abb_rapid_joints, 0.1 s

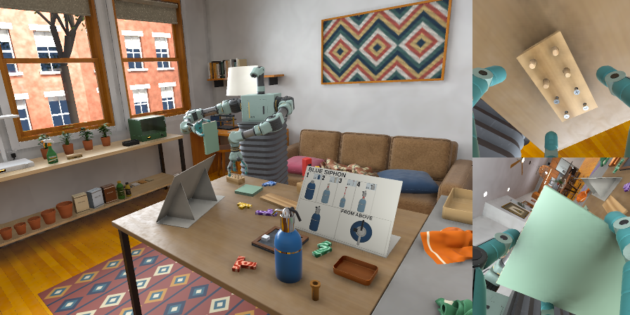R joints 64 68 -77 99 -15 58 -118, 475 -204 367, 20 98 3, -1 4 -100, 118, tips 0 -48 150, 69 32 148, -69 33 147. L joints 77 8 -103 80 -125 87 29, 483 -8 69, 0 0 -100, 94 -34 0, 112, tips 0 64 146, 55 -32 147, -55 -32 147. Torso joints 409. Base. Camera 2247 928 705, -85 -45 -26, -45 89 -7
T_ROB_R: MoveAbsJ [64.0,68.3,-77.2,98.8,-15.5,57.6,-118.4], vmax, fine, tool0;
T_ROB_R: g_MoveTo 118.1;
T_ROB_R: Set_thumb [0.0,-48.1,150.5];
T_ROB_R: Set_index [69.3,31.6,147.8];
T_ROB_R: Set_middle [-69.3,33.2,147.2];
T_ROB_L: MoveAbsJ [77.1,8.4,-103.3,80.0,-125.3,87.1,29.4], vmax, fine, tool0;
T_ROB_L: g_MoveTo 111.8;
T_ROB_L: Set_thumb [0.0,64.0,146.5];
T_ROB_L: Set_index [55.3,-31.9,146.5];
T_ROB_L: Set_middle [-55.3,-31.9,146.5];
Set_torso [408.9];
Set_base [0.0,0.0,0.0];

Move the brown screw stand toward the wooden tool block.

T_ROB_R: MoveAbsJ [64.0,68.4,-77.2,98.8,-15.4,57.5,-118.4], vmax, fine, tool0;
T_ROB_R: g_MoveTo 103.2;
T_ROB_R: Set_thumb [1.0,-34.7,148.7];
T_ROB_R: Set_index [-13.7,14.6,133.8];
T_ROB_R: Set_middle [9.9,12.2,135.2];
T_ROB_L: MoveAbsJ [74.4,7.6,-103.9,77.3,-126.4,84.9,29.3], vmax, fine, tool0;
T_ROB_L: g_MoveTo 111.7;
T_ROB_L: Set_thumb [0.0,63.6,146.4];
T_ROB_L: Set_index [55.7,-32.5,146.5];
T_ROB_L: Set_middle [-55.8,-32.4,146.5];
Set_base [0.1,0.0,0.0];
